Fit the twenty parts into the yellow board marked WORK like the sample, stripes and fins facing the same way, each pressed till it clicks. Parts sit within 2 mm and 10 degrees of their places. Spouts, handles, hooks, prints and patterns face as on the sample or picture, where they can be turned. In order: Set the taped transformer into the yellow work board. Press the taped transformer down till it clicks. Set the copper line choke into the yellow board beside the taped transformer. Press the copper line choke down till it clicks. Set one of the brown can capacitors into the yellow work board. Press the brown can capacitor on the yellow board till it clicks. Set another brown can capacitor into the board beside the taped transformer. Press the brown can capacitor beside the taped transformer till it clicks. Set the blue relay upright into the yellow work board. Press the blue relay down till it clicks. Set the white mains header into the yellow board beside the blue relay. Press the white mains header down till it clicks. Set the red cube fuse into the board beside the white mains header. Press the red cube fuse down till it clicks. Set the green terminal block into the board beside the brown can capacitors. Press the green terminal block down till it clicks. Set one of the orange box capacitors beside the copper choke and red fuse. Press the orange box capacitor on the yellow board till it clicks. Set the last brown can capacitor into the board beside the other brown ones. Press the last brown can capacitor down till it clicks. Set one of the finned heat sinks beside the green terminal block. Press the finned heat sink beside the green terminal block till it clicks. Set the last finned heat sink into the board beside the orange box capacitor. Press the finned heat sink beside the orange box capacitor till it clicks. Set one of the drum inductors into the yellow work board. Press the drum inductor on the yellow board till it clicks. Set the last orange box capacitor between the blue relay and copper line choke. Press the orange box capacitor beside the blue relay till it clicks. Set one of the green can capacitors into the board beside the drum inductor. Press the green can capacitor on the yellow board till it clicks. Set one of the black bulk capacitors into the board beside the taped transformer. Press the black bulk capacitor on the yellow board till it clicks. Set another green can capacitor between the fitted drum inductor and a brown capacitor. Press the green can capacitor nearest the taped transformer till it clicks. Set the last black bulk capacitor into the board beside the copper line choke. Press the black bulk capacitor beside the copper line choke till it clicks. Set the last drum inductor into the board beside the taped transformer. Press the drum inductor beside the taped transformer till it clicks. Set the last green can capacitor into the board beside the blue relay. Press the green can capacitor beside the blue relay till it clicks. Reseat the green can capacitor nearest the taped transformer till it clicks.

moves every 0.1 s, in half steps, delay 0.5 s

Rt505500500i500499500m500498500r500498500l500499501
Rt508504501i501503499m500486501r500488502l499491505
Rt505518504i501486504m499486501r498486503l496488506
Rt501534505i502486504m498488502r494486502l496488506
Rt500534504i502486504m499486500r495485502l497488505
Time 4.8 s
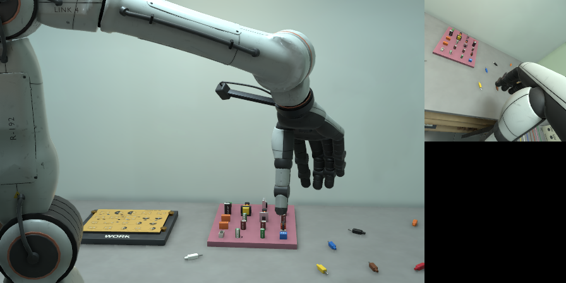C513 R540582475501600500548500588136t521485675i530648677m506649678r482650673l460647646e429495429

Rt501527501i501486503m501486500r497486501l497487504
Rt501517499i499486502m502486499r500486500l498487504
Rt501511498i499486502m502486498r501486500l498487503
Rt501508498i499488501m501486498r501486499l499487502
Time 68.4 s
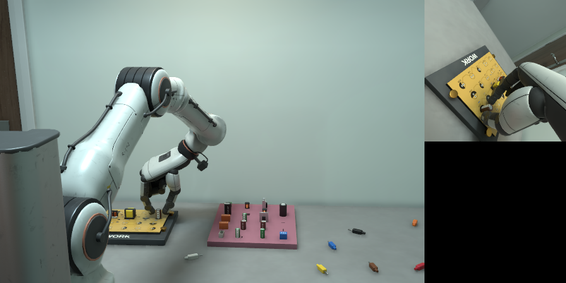C513 R459635607492596526400493495004t530546677i530586678m508557591r486554583l470553577e465536507

R474502506474500493500
R480506504481498495500
R488508502490500498500
R497508500
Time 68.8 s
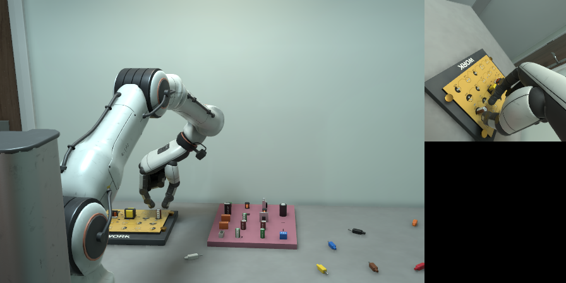C513 R458630607494598517400495494004t530546677i530586678m508557591r486554583l470553577e463541510

R503510497500500500500
R503514497
R503518497t500498501
R503526497t500497501
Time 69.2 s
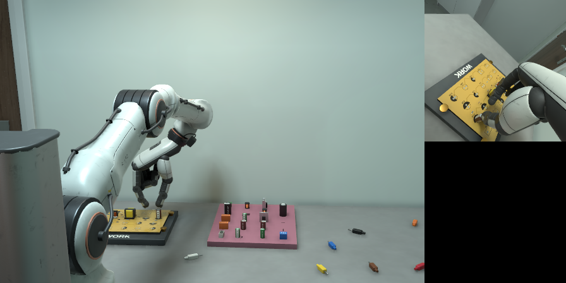C513 R454631608499600501400499494004t530546677i530586678m508557591r486554583l470553577e461552516

R503534497t499494502
R502538496t499491502
Rt500488503
Rt500484504
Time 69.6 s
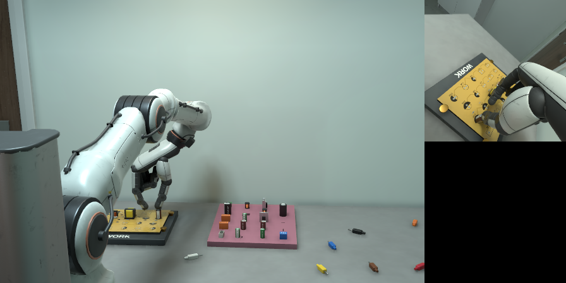C513 R454633608499600500400499495003t530547676i530586678m508557591r486554583l470553577e461553516

R502538496t500481504
Rt500480504
R505534493t501493501
R506522495t501494501
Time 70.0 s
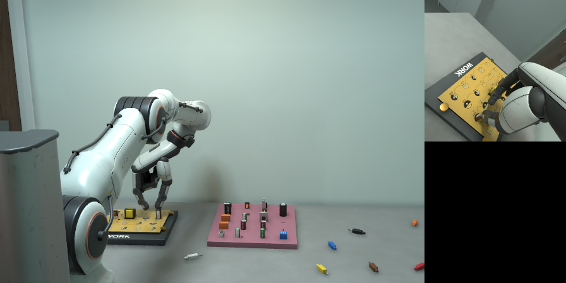C513 R454633608500600500400500495001t530549676i530586678m508557591r486554583l470553577e461553516

R513506494501502504500
R527484488504506505500
R550470482505512503500
R572464474508520504500t499498501
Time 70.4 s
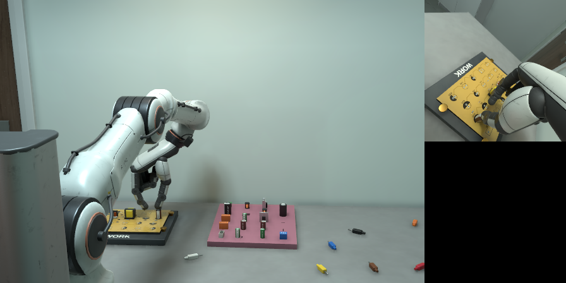C513 R453633608501600500400501495004t531546677i530586678m508557591r486554583l470553577e460553516

R589474470510524502500t498500500
R600484466511526501500t497500500
R601492468513528500500
R600494466512528498500
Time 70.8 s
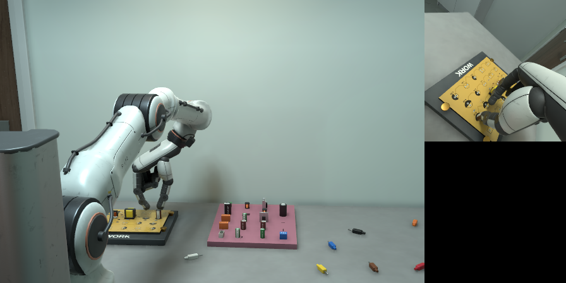C513 R458631607500600501400500498008t532542678i530586678m508557591r486554583l470553577e463547513

R597496466510528497500
R596498469512528495500
R595500470512526495500
R592504470510526494500
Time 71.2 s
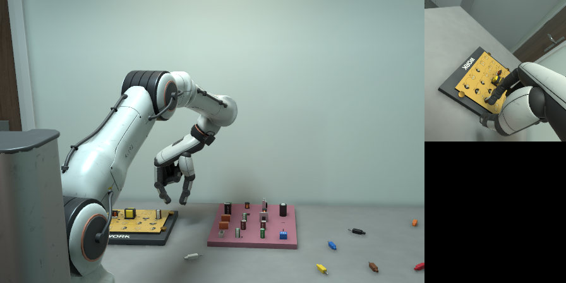C513 R477626601500600509401498516009t530541678i530586678m508557591r486554583l470553577e471535503

R583508472508524494500
R575510474508520494500
R559514480506516495500
R542520485505514496500
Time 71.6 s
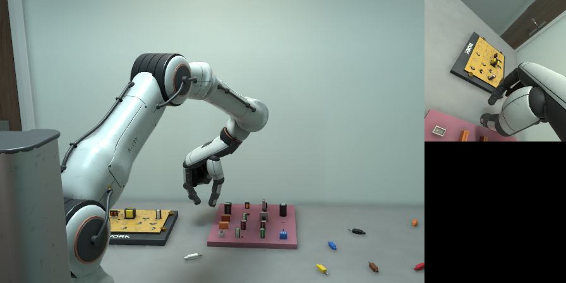C513 R499626595504598517407497537009t529541678i530586678m508557591r486554583l470553577e478528493

R528520490503510497500
R515520493
R505512496
R500506497
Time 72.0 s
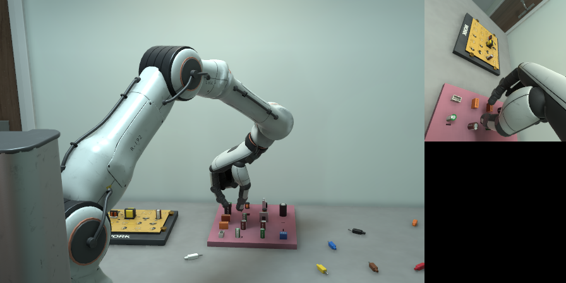C513 R517628589510597522415497552009t529541678i530586678m508557591r486554583l470553577e482526488

R499500498502500499500
hold
hold
hold
